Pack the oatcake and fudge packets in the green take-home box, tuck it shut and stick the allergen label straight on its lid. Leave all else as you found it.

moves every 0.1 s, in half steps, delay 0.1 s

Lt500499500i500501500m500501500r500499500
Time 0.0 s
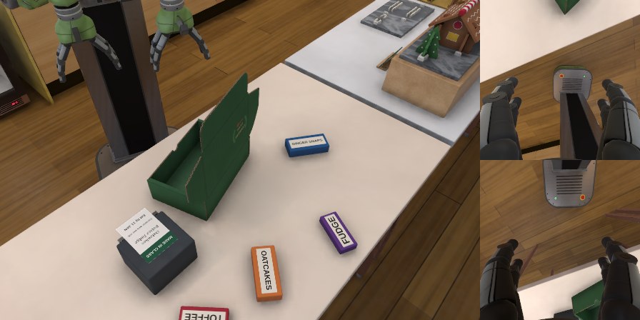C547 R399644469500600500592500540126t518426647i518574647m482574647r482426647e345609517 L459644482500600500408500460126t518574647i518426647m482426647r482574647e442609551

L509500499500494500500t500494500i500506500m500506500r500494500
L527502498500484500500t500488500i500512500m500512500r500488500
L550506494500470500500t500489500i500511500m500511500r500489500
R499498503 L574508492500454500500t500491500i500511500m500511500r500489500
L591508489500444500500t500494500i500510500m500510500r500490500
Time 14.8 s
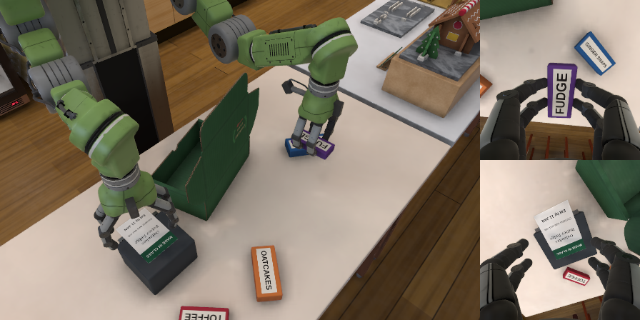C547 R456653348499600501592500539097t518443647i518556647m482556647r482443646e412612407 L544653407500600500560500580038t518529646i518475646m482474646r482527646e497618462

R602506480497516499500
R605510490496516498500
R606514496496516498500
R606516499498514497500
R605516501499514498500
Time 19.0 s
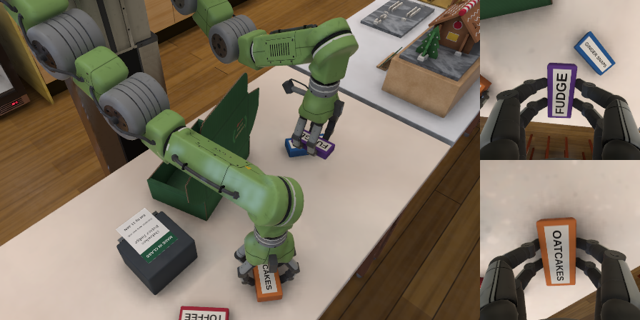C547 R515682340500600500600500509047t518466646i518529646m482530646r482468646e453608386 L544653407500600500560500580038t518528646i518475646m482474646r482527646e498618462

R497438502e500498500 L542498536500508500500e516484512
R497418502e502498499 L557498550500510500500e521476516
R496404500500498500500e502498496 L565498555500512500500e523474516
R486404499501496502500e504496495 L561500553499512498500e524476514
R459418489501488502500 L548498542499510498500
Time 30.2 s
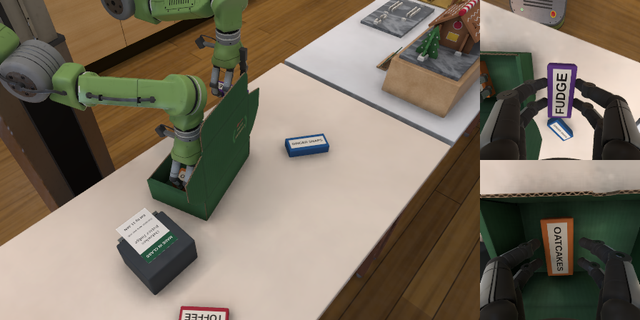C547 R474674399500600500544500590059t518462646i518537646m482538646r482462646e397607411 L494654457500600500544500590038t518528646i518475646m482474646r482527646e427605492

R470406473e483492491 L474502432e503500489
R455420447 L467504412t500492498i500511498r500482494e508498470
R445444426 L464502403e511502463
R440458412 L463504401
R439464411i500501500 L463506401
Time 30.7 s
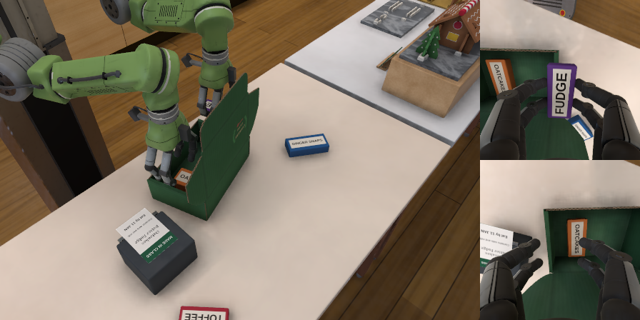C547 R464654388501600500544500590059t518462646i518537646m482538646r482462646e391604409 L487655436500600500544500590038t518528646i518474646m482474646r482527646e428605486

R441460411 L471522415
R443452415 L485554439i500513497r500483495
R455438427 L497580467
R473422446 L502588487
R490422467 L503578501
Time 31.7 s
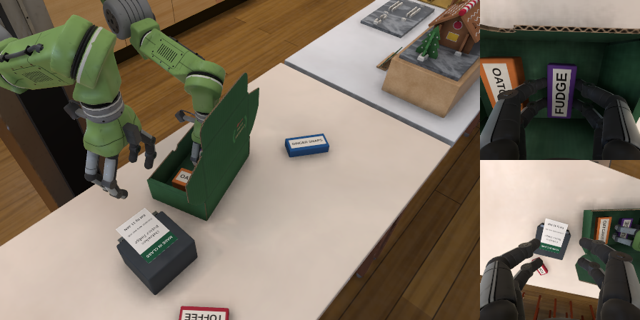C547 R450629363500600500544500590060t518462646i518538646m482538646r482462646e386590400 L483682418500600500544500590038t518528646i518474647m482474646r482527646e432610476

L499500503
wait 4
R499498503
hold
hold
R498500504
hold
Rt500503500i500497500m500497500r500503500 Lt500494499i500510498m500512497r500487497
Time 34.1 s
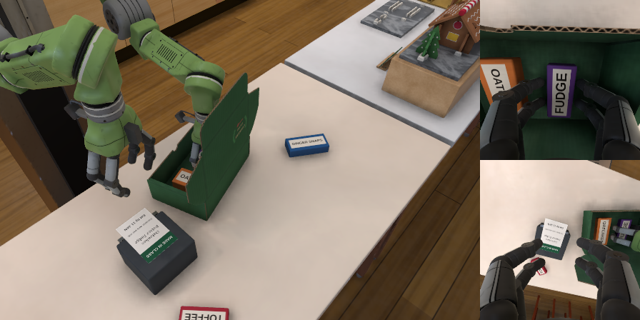C547 R451630363500600500541500591052t518466647i518534647m482534647r482466647e387590400 L483681418500600500544500590050t518533647i518467647m482467646r482533646e431610476

R523492507500448500500 L495420507500502500500
R528490509500440500500 L497408518500510500500
R530490508500438500500 L500404532500520500500
R530490508502436499500 L509412555501538502500
R528490509501436497500 L516426572503554501500
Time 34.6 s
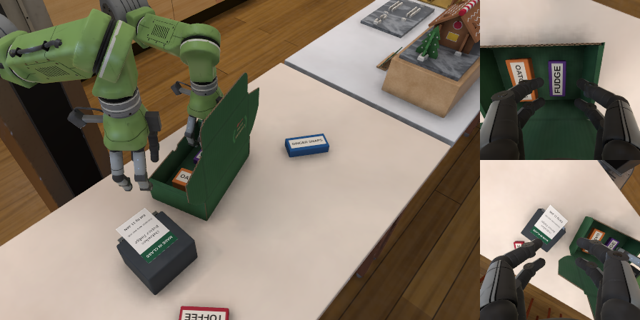C547 R457628364499600500495500600052t518466647i518534647m482534647r482466647e392585399 L482660422501600499550501586050t518533647i518467647m482467646r482533646e430607479

R528490509499436498500 L522434577503564501500
R530490508499434498500 L526436575503566501500
R530490508500434500500 L530440563503566501500
R532492507500436500500 L534442547503566501500
R542498505500440500500 L541446527501566502500
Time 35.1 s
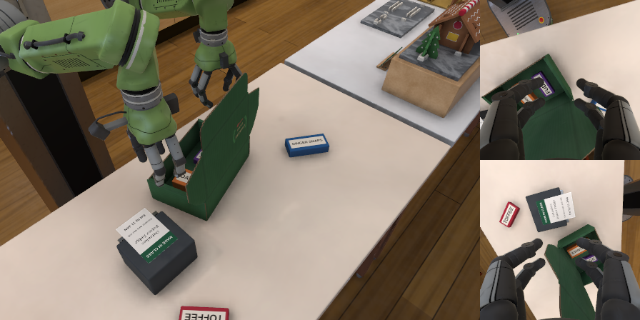C547 R466626366499600500438500579052t518466647i518534647m482534647r482466647e398580398 L489642440500600499588500547050t518533647i518467647m482467646r482533646e429598486

R552504502499444498500 L548448511500564500500
R550506503501458497500 L553450499502564499500
R539506503501474497500 L555452491502564499500
R517504502499488498500 L553464476500562500500
R503500501e504504500 L550478466499558498500e549458469
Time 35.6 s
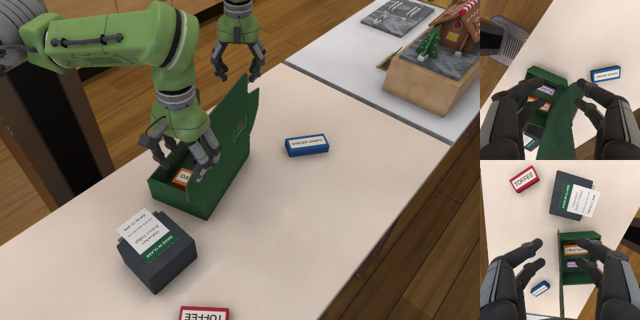C547 R478627367499600500411499545052t518466647i518534646m482534647r482466647e408575396 L502629443499600500599501489050t518533647i518467647m482467646r482533646e439585482

L538494466499542498500
L525502471499526498500
L511504482499512498500
L501502495499504498500
hold
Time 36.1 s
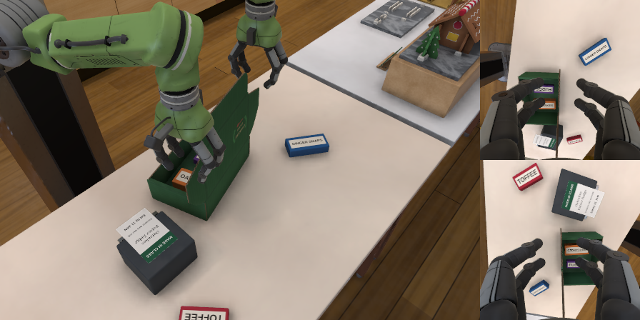C547 R479627366500600500410500544052t518466647i518534646m482534647r482466647e408576396 L512627435499600500590501456050t518533647i518467647m482467646r482533646e448579476

L497498502
hold
hold
hold
R496500500
hold
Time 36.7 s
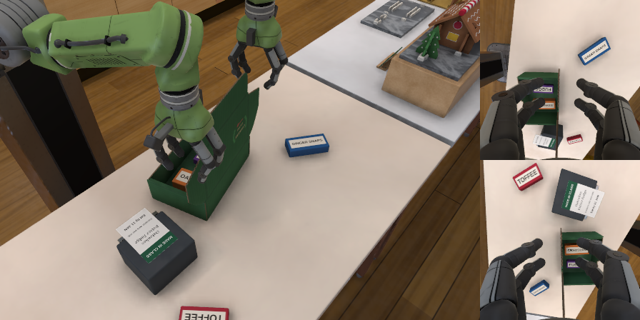C547 R479627366500600500410500544052t518466647i518534646m482534647r482466647e408576396 L512627435500600500590500456050t518533647i518467647m482467646r482533646e448579476

hold
hold
R498502501503500498500t500506500i500495500m500495500r500505500 L497504502497500502500t500495500i500505500m500504501r500496501
R498508501507500496500 L495510503494500501500
R497512502507500496500t500506500i500495500m500495500r500506500 L495514503492500502500t500495500i500505500m500505500r500495500
R494516501508500498500t500506500i500495500m500494500r500506500 L496514500493500504500t500495500i500505500m500506500r500495500
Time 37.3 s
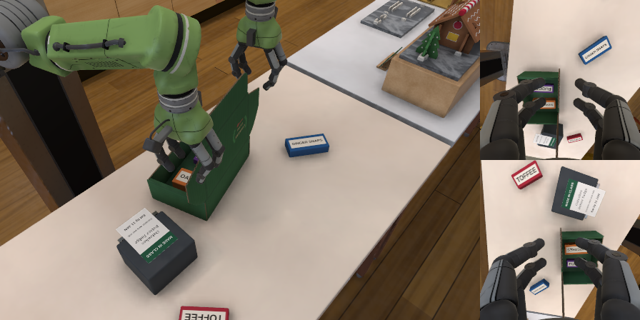C547 R479628367501600502410500544045t518470647i518531647m482531647r482469647e408576396 L511628435499600498590500456043t518529647i518470647m482470647r482531647e448580477

R497518502508498498500t500506500i500495500m500494500r500506500 L496516500493498504500t500495500i500505500m500506500r500495500
R498518501505498497500t500506500i500495500m500494500r500506500 L496518500494498501500t500495500i500505500m500505500r500495500
R499518503t500506500i500495500m500494500r500506500 L496520500t500495500i500505500m500506500r500495500
R498518504502500499500t500506500i500495500m500494500r500506500 L497518499t500495500i500505500m500506500r500495500
R498518504t500506500i500495500m500494500r500506500 L496518500t500495500i500505500m500506500r500495500
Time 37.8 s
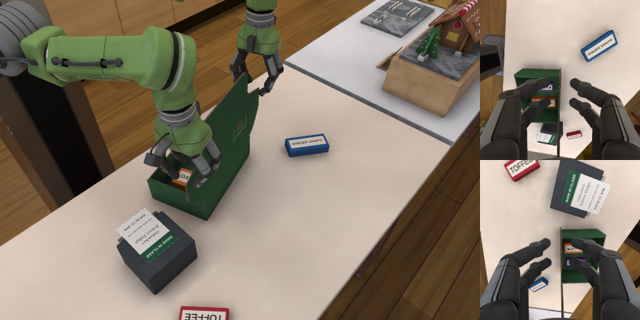C547 R479633367503600507410500543029t518479647i518524647m482522647r482478647e407579395 L511633435497600493590500457029t518522647i518477647m482477647r482523647e447584479

R497518502t500506500i500495500m500494500r500506500 L497516499t500495500i500505500m500506500r500495500
R497516502t500506500i500495500m500494500r500506500 L497516499t500495500i500505500m500506500r500495500
R498518501t500506500i500495500m500494500r500506500 L497516499498500501500t500495500i500505500m500506500r500495500
R499516503t500506500i500495500m500494500r500506500 L497516499t500495500i500505500m500506500r500495500
R498512504499502498500t500506500i500495500m500494500r500506500 L497514502t500495500i500505500m500506500r500495500
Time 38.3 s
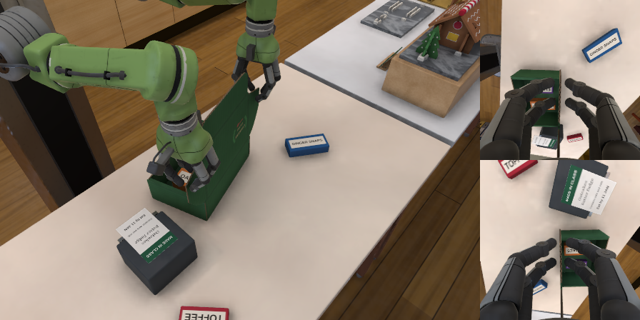C547 R479639367503600508410499543010t518490647i518516647m482513647r482488647e407582395 L511638434496600492590500457012t518513647i518485647m482487647r482515647e447587479

R495508503499508498500t500505500i500495500m500494500r500506500 L494506501500494500500t500495500i500505500m500506500r500495500
R493502504500514500500i500495500m500497500r500506500 L492500502500486500500t500495500i500505500m500506500r500494500
R490498506500524500500t500500499i500495500m500499499r500504499 L489498504500474500500t500499500i500505500m500502500r500494500
R486500508500534500500i500495500r500502499 L486500504500466500500i500505500m500501499r500494500
R485500511500540500500t500506498i500496498m500492497r500506497 L483500503500460500500t500496498i500503498m500507497r500497498
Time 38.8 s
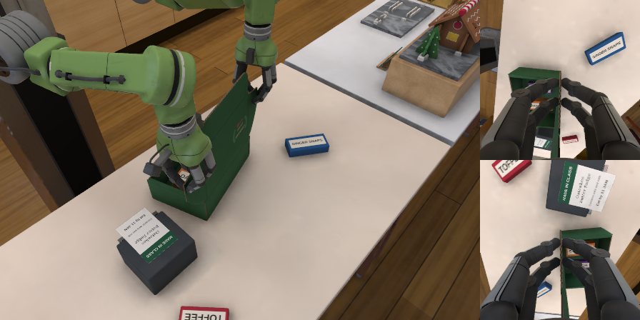C547 R478640368504600507415500552001t518493647i518510647m482510648r482493648e405584396 L510640435497600492594500467001t518508647i518491647m482492648r482509647e446588479

R488498512500542500500t500511496i500493496m500486495r500511495 L483500503500458500500t500490496i500508496m500515494r500493496
R488498512500542500500t500515493i500488493m500480491r500517492 L482500501500458500500t500485494i500513493m500521490r500488493
R487498514500542500500t500515493i500486493m500480491r500517492 L482498501500458500500t500485493i500514493m500521490r500486493
R488498516501544497500t500514493 L481498499499458498500
R488498516501544497500t500513494 L481498499499458498500t500487494m500519490
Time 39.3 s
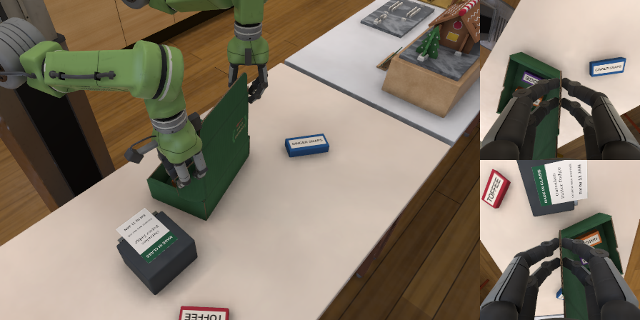C547 R475640371507600505440500580000t519495647i518508646m482509647r482495647e400589399 L506640435500600491600500504000t519508647i518494646m482493647r482507646e441592481

R488500516499542498500 L478500499499456498500
R489500518499542498500 L478500499498456497500
R489500518500542496500 L479500496496458498500
R489500518499542494500 L479500496495458496500
R489502520500542493500 L478502494494458494500
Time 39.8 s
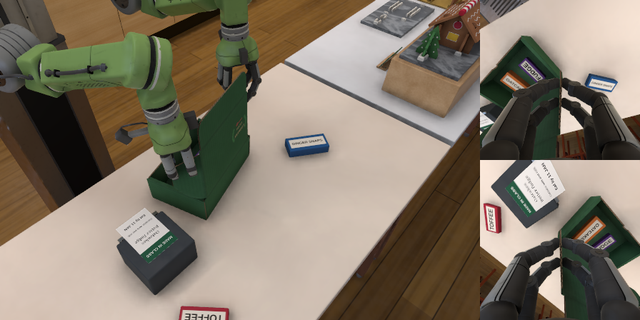C547 R473640375511599501476502597000t519495647i518508646m482509647r482495647e395594402 L501640435506599491591498542000t519507647i518494646m482494647r482507646e435597483

R489504520499542491500 L476502495494460494500
R489504520498540489500 L476504495492460493500
R489504520497540488500 L476504495490460492500
R487506521499540487500 L476506495489460490500
R485508522499538482500 L475508496488462488500m500518491r500484492
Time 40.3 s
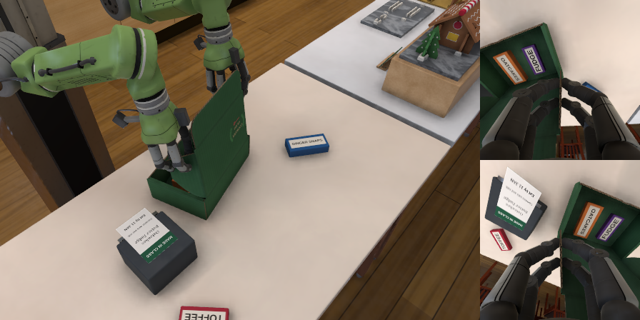C547 R470641379519598494515504599000t519495647i518508646m482508647r482495647e388600407 L496641433516598489568497573000t519507647i518494646m482494647r482508646e428603486

R484512523499536478500 L473510497484464484500
R481516523497532474500 L470516501482466481500
R476522523494524469500e418526527 L468522505480474474500
R473528521489516465500e401522528 L466528509480484470500
R471534517485508462500 L468532512480492465500e424518579
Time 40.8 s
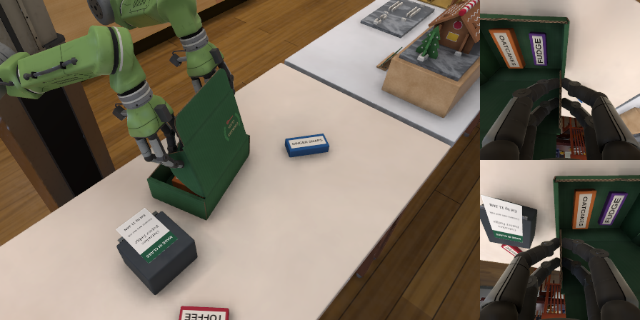C547 R466645385538590481546499589000t519495647i518509646m482508647r482495647e366609415 L488645433539590482541501591000t519507647i518494646m482494647r482508646e411613499

R471536514482502462500e436512514 L471536514481498463500e426508587
R472540512482498462500 L473538513481502460500
R471544510480494461500 L476542514485504458500
R475542508477492465500 L479540512488508460500
R480540505477492469500 L484536512490508464500
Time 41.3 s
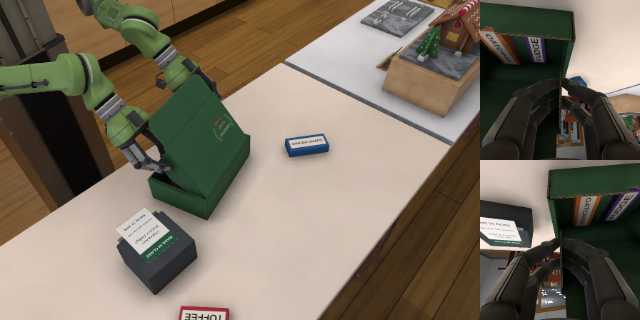C547 R460653388563571469546498589000t519495647i518509646m482508647r482495647e344613419 L482653436564571471540502592000t519507647i518494646m482494647r482507646e397614517

R486532504481494476500 L489528509493506472500
R489522502488496484500 L493520504495506480500
R494514501493496492500 L497510502
hold
R500502500
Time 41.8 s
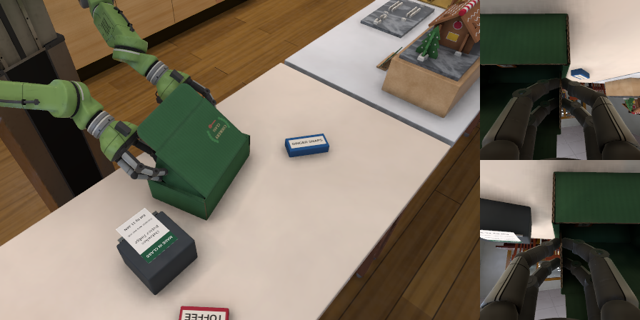C547 R457659389577553463541503591000t519495647i518509646m482508647r482495647e333614420 L480660438576553463545497589000t519507647i518494646m482494647r482508646e394614527

hold
Rt500509495i500489495m500486493r500514493
Rt500503499i500496499m500495498r500505498
R497500499t500499500i500501500m500501500r500499500
Rt500499500i500501500m500501500r500499500
Rt500498500i500502500m500502500r500498500
Rt500498500i500502500m500502500r500498500
Rt500494500i500505500m500505500r500493500 Lt500487493i500513494
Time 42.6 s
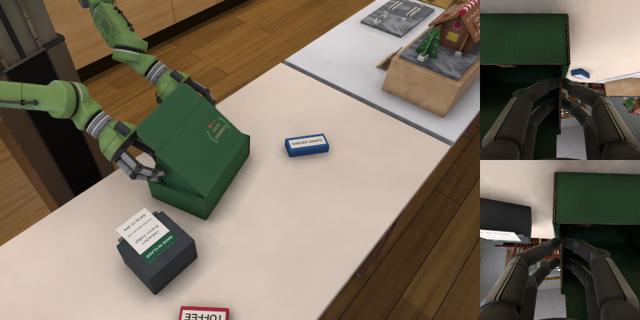C547 R456659389577553464541503591002t519493647i518511647m482510648r482492648e333614420 L480659438576553463545497589000t519507647i518494646m482494647r482508646e394614527

Rt500489499i500511500m500509499r500489499
Rt500485499i500515500m500513499r500485499
Rt500483499i500518500m500516499r500483499
R498498501t500483500i500519500m500518500r500482500
Rt500483500i500519500m500518500r500482500
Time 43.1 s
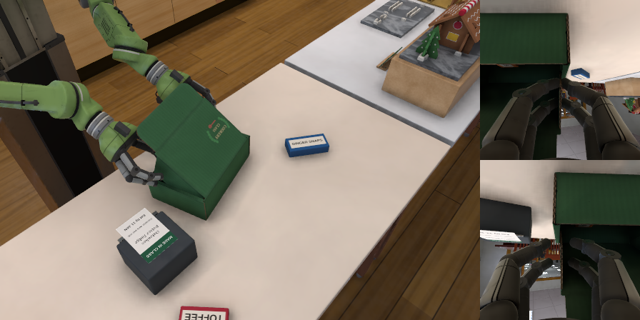C547 R456659389577553463541503591034t519476646i518526647m482523647r482477647e333614420 L480659438576553463545497589000t519507646i518494646m482494647r482508646e394614527

Rt500483500i500519500m500518500r500482500
Rt500484500i500517500m500517500r500483500
Ri500510500m500511500
Ri500503500
Ri500499500
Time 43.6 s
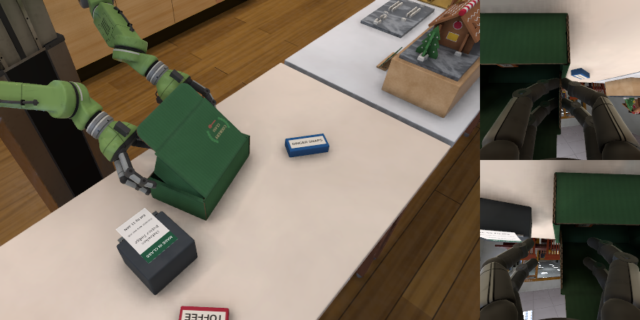C547 R456659389577553463541503591086t519451646i518552647m482549647r482452647e333614420 L480659438576553463545497589000t519507646i518494646m482494647r482508646e394614527

R491496505
R478492513502502499500
R461486520502504499500
R445480525500506500500
R440482500495514503500
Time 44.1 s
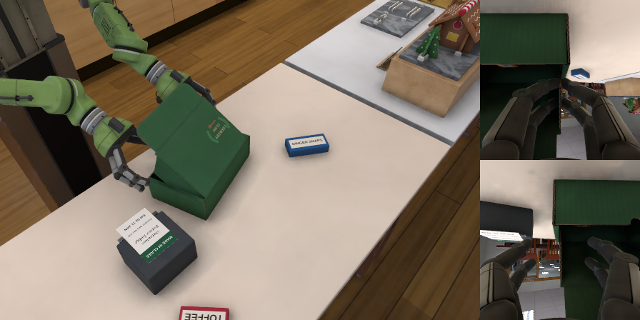C547 R452657392576553463543502590086t519449646i518552647m482550647r482450647e328612419 L480659438576553463545497589000t519507646i518494646m482494647r482507646e394614527

R442490455485524506500
R451492424479526512500
R463484417480518521500
R485476427487500529500 L500500500
R512466449496480533500
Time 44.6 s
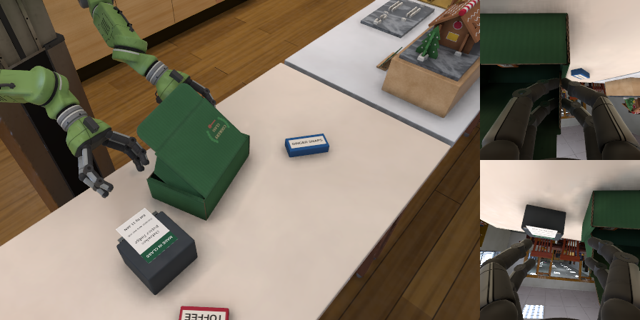C547 R438653380564554445555517581086t519449646i518552647m482551647r482450647e322609420 L480659438576553463545497589000t519507646i518493646m482494647r482508646e394614527

R530456464501468534500
R536452470502462536500
R536452474503458537500e592502490
R532452484506458538500e595502472
R527450498506460538500e589490462 Le500496500
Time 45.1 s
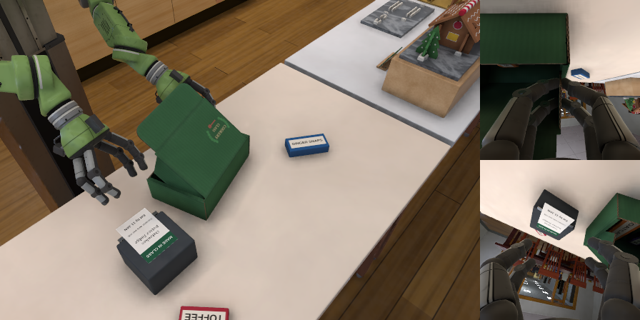C547 R444643370557573462523530593086t519449646i518552647m482551647r482449647e339608426 L480659438576553463545497589000t519507646i518493646m482494647r482507646e394614527

R520448514503460537500
R513446527503460537500
R511446535506460538500
R515448542506460538500
R522452550506460538500
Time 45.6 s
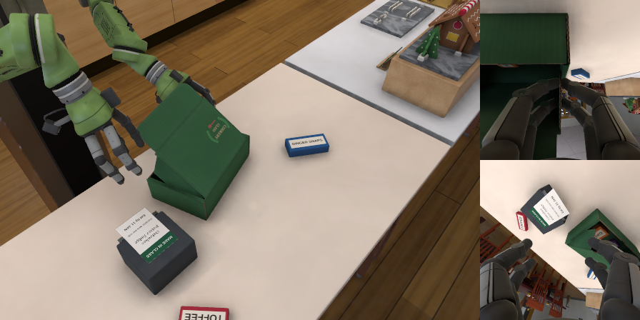C547 R449630375539591484478526594086t519449646i518552647m482551647r482449647e360602416 L480659438576553463545497589000t519507646i518493646m482494647r482508646e394613527

R535462563504462535500
R553480578504468530500
R565496587505474525500
R569506587505478520500
R567510586503480517500
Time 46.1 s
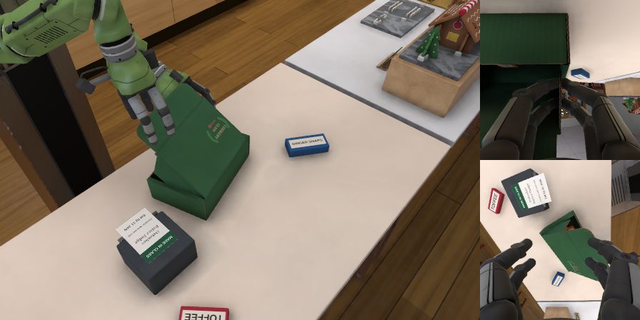C547 R460622393513599497444510582086t519449646i518552647m482551647r482449647e381588412 L480659438576553463545497589000t519507646i518493646m482494647r482508646e394613527

R565512587503480517500
R541522574503484512500
R502536552501492506500
R473544532501498502500
R465538520 Li501512494m501518491r501484492
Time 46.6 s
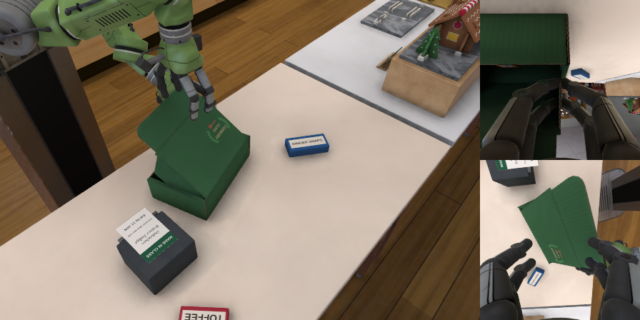C547 R472627413500600499432500573086t519449646i518552647m482551647r482449647e397583416 L480659438576553463545497589000t519507646i518493646m482494647r482507646e394613527

R470530513
R477526509
R486520504
hold
Rm500502500
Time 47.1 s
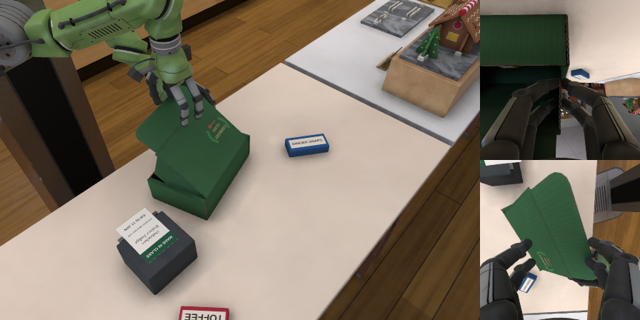C547 R466635417500600500432500573086t519449646i518552647m482550647r482449647e391590417 L480660438576553463545497589000t519507646i518493646m482494647r482507646e394613527

R497502499
R496502500
Lt500493497i500507498m500509496r500492497
Rm500503500 Lt500499500i500501500m500501500r500499500
L497496502t500501500i500499500m500499500r500501500
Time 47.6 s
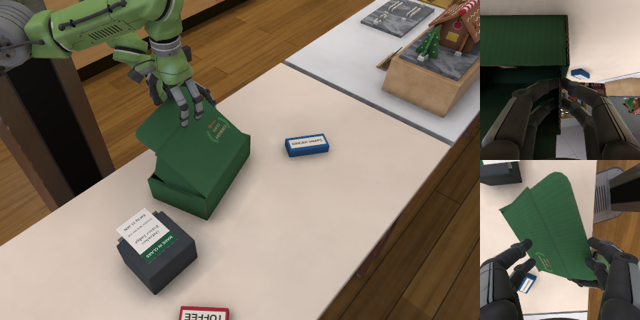C547 R466635417500600500432500573086t519449646i518552647m482550647r482449647e390590417 L480660438576553463545497589000t519507646i518493646m482493647r482507646e394613527

Lt500501500i500499500m500499500r500502500
L497498502t500502499i500498499m500499499r500502499
Lt500503499i500498499m500498499r500503499
Lt500508500i500492500m500490499r500508500
Lt500513501i500486501m500485500r500514501
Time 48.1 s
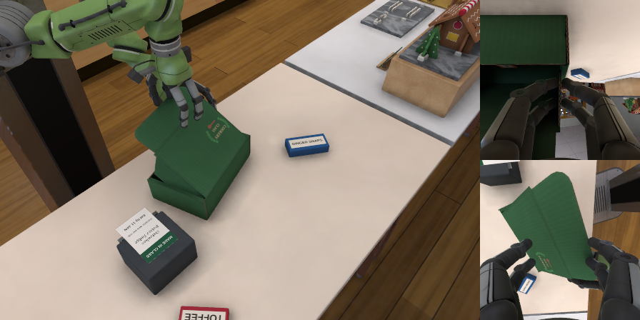C547 R466636417500600500432500573086t519449646i518552647m482551647r482449647e390590417 L480659438576553463545497589004t519510646i518490646m482491647r482510646e394613527

Lt500516501i500482501m500482500r500517501
Lt500517500i500481500m500482500r500519500
Lt500517499i500481500m500482500r500519500
Rm500502499 Lt500516500i500483500m500484500r500517500
Lt500510500i500489500r500510500
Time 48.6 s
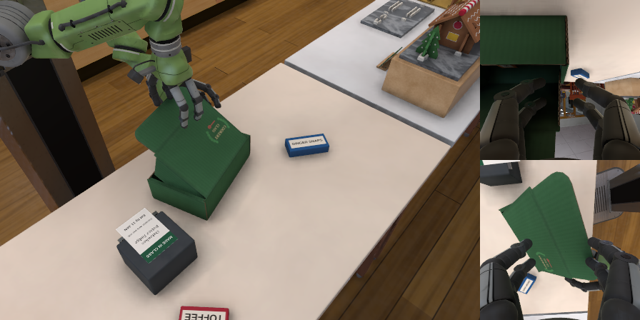C547 R466636417500600500432500573086t519449646i518552647m482551647r482449647e390590417 L480659438576553463545497589051t519534647i518467647m482467647r482533647e393613527

Lr500505500
Rm500502500 L496496500
L485492506
L471486514
L457482525499498498500
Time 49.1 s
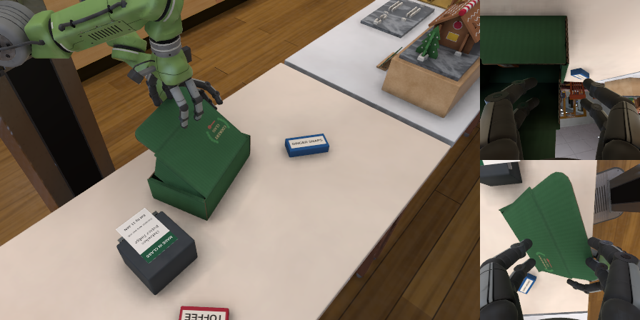C547 R466636417500600500432500573086t519449646i518552647m482551646r482449647e390590417 L479659439576553463545497589071t519543647i518456647m482457647r482543647e393613528

L454478536499494498500
L480484560509484495500
Rm500502501 L514490580518474492500
L544494576522472501500
L564494562522476515500
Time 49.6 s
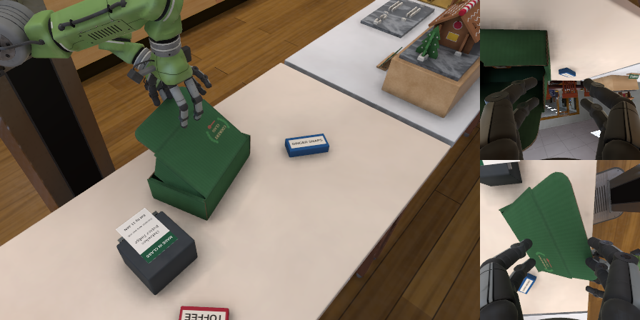C547 R466635417500600500432500573086t519449646i518552647m482551646r482449647e390590417 L474655452581553474535491593071t519544647i518456647m482457647r482544647e393609538

L578492526517488534500
L589488490511500551500
L599486463506508559500
Rm500501500 L600488453506510561500
R498500501498500497500 L599494447506510559500
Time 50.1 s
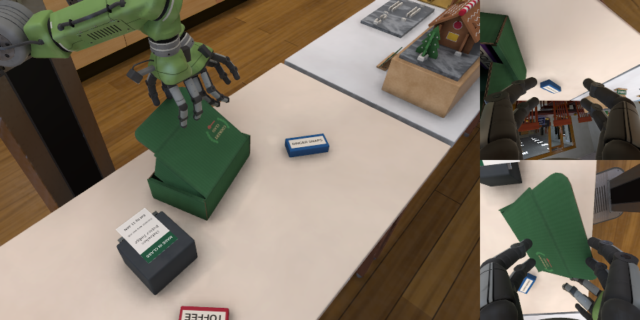C547 R465635417500600500432500573086t519449646i518552647m482552647r482449647e390590417 L494654457560579489533488594071t519544647i518456647m482457647r482544647e397613511

R497496502494500490500 L592500439505510553500
R493492504492498482500m500501499 L584504434504508546500
R489490504490498478500m500500499 L576506432504506542500
R489490504489500477500 L562512427503504537500
R490490503489500477500 L547516417503504533500
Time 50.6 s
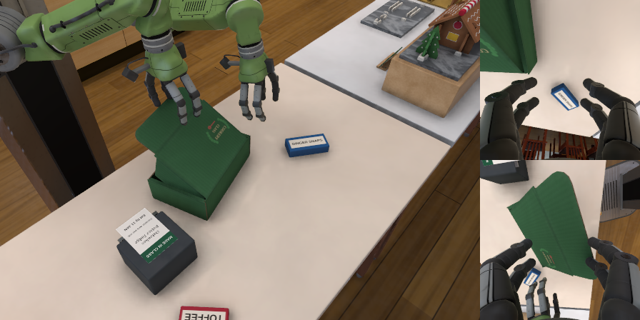C547 R465634417511599494432512572086t519449646i518552647m482551646r482449647e384593418 L518656440516598490543502590071t519544647i518456647m482457647r482544647e441604484

R490490503489500477500 L515520410502504524500
R490490503489500477500 L477524409501502513500
R490492503490498478500 L446530411
R490492503492500482500 L434530416500500500500
R492494502493498488500m500501501 L440538438
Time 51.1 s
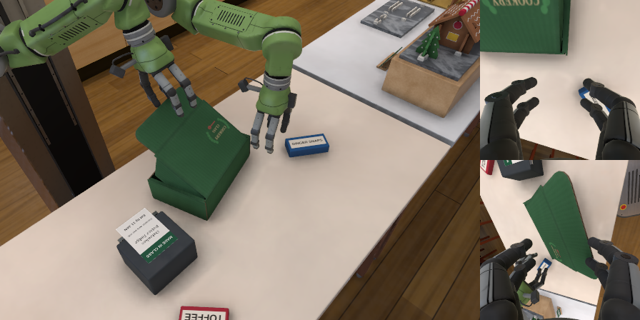C547 R464632417532593484436533569086t519449646i518552647m482551646r482449647e371600419 L519661417496600492544509590071t519544647i518456647m482457647r482544647e458591467

R495496503492496491500 L457552470
R499498505488494488500 L471552494
R498498508485492483500 L476536507
R496498509483490480500 L484516509
R495496507482490478500 L491504505
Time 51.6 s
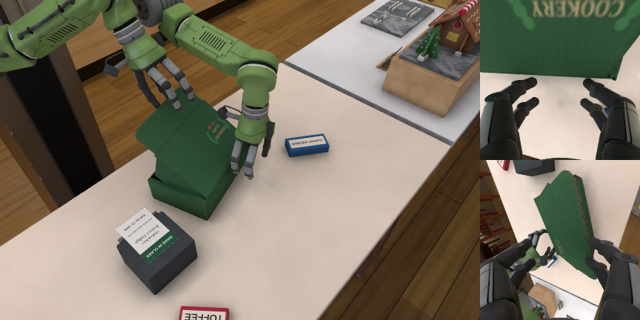C547 R464630418546586477439549562087t519449646i518553647m482550647r482449647e362603419 L507673409496600493544508590071t519544647i518456647m482457647r482544647e452596464

R494498506483490480500i500497500
R498502504485492483500
R501506502487494486500i500496500m500503499
R501506502490496487500i500495500
R501510502490496487500i500493501
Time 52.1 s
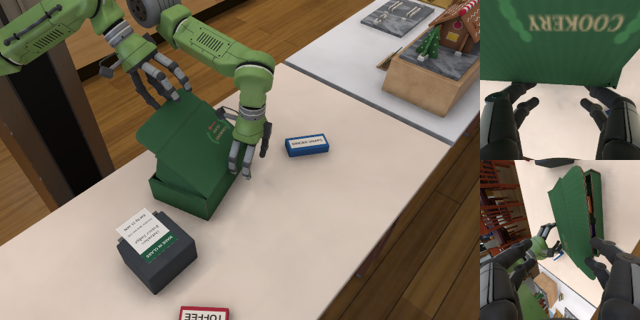C547 R463630420560575470443565550090t519449646i518555646m482550647r482449647e354606417 L507673409496600492544509589072t519544647i518456647m482457647r482544647e452595464

R503514501490496487500i500492501
R506524499493498488500i500491501m500504500
R509536495497502490500i500489502
R512544493501504495500i500486503 Lt500500499
R512550488506508499500i500483503m500508500
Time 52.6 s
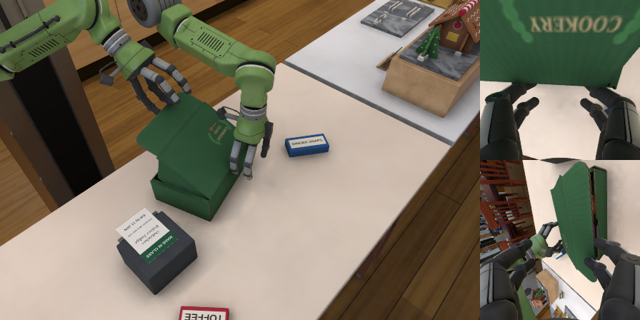C547 R463634420565569468447571547095t519449646i518560644m482547646r482449647e351608416 L508673409497600492544509590072t518544647i518456647m482457647r482544647e453595464

R512550488508510502500i500481503m500509500 Li500499499
R514548485509510504500i500478503m500510500
R516544484511510507500i500477502m500511499
R520538483512510509500i500475502m500512499
R521532485510508508500i500472502m500512499
